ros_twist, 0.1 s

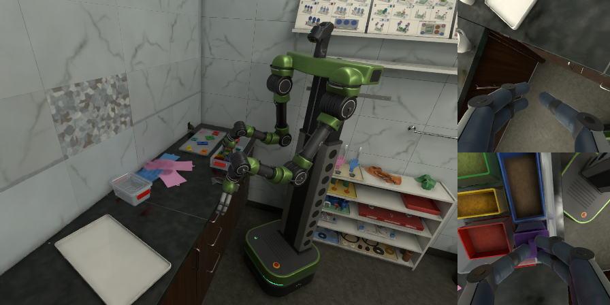R 365 -281 81, -1 3 -100, -65 76 3, 5, tips 0 -12 145, 12 10 147, -12 10 146. L 666 231 149, 47 28 -84, -34 -82 -47, 12, tips 0 15 145, 12 -14 147, -12 -14 146. Base. Camera 1040 962 866, -42 -78 -46, -89 45 6

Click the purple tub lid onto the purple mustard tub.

right_twist: {linear: {x: -0.001, y: 0.000, z: -0.031}, angular: {x: 0.00, y: 0.00, z: 0.00}}
right_gripper: {position: 0.000}
right_thumb: {thumb_x: 0.000, thumb_y: 0.000, thumb_z: 0.000}
right_index: {index_x: 0.000, index_y: 0.000, index_z: 0.000}
right_middle: {middle_x: 0.000, middle_y: 0.000, middle_z: 0.000}
left_twist: {linear: {x: 0.000, y: 0.000, z: 0.000}, angular: {x: 0.00, y: 0.00, z: 0.00}}
left_gripper: {position: 0.012}
left_thumb: {thumb_x: 0.000, thumb_y: 0.000, thumb_z: 0.000}
left_index: {index_x: 0.000, index_y: 0.000, index_z: 0.000}
left_middle: {middle_x: 0.000, middle_y: 0.000, middle_z: 0.000}
cmd_vel: {linear: {x: 0.000, y: 0.000}, angular: {z: 0.00}}
